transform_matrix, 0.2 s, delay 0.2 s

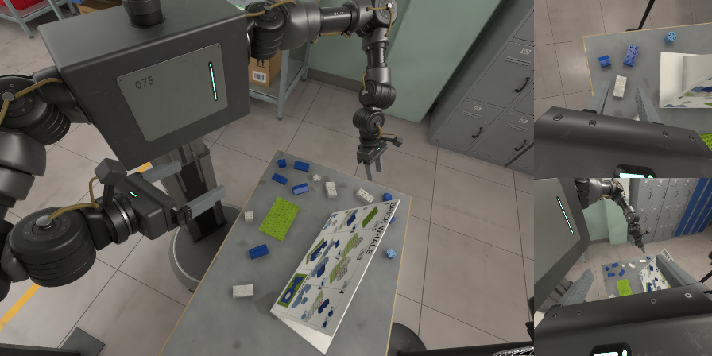R 338 -79 1328, -19 93 -31, 94 26 22, 110. L 411 517 952, 48 6 -87, 13 -99 0, 46. Base. Camera 620 -145 1715, -45 36 -82, 60 80 3
right matrix: -0.288 0.939 -0.186 0.338 0.253 0.262 0.931 -0.079 0.924 0.221 -0.313 1.328; gripper: 0.110
left matrix: 0.867 0.133 0.480 0.411 0.118 -0.991 0.063 0.517 0.484 0.002 -0.875 0.952; gripper: 0.046
base: 0.000 0.000 0.000

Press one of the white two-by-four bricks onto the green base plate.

right matrix: -0.289 0.939 -0.186 0.338 0.252 0.262 0.932 -0.080 0.924 0.222 -0.313 1.328
left matrix: 0.867 0.133 0.480 0.412 0.118 -0.991 0.063 0.517 0.485 0.002 -0.875 0.943
base: 0.000 0.000 0.001
